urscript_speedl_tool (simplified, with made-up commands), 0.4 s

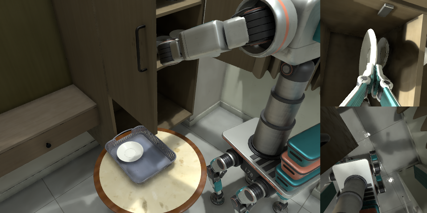R 631 478 1287, 0 100 0, 88 0 48, 144. L 166 629 1417, -41 22 89, 9 98 -20, 1. Camera 1588, 0 63 78, 100 0 0

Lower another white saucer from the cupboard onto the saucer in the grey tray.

right: speedl(in_tool([0.000, 0.000, 0.000, 0.00, 0.00, 0.00]), a=5)
right: rq_move(0)
left: speedl(in_tool([0.018, 0.143, -0.185, 0.02, -0.24, -0.04]), a=5)
left: rq_move(255)
